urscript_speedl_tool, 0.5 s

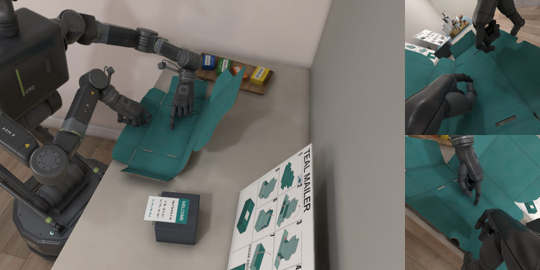R -210 852 889, 5 100 1, 99 -5 -12, 32, tips 16 14 108, 16 78 108, 6 44 74, -10 40 66, -22 39 60. L -56 875 952, -2 99 -14, 16 15 98, 0, tips 32 -78 95, 28 -112 121, 5 -40 64, -10 -38 59, -22 -37 54. Base. Camera 1674, 3 71 70, 100 -4 0

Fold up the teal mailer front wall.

speedl(in_tool([-0.007, 0.057, -0.047, 0.22, 0.05, 0.01]), a=5) # right
rq_move(213) # right
set_thumb([0.000, 0.004, -0.002]) # right
set_index([0.000, 0.000, 0.000]) # right
set_middle([0.000, 0.000, 0.000]) # right
set_ring([0.000, 0.000, 0.000]) # right
set_little([0.000, 0.000, 0.000]) # right
speedl(in_tool([0.001, 0.000, -0.001, 0.00, 0.00, 0.00]), a=5) # left
rq_move(255) # left
set_thumb([0.000, 0.000, 0.000]) # left
set_index([0.001, 0.002, 0.001]) # left
set_middle([0.000, 0.000, 0.000]) # left
set_ring([0.000, 0.000, 0.000]) # left
set_little([0.000, 0.000, 0.000]) # left
set_base([0.000, 0.000, 0.000])
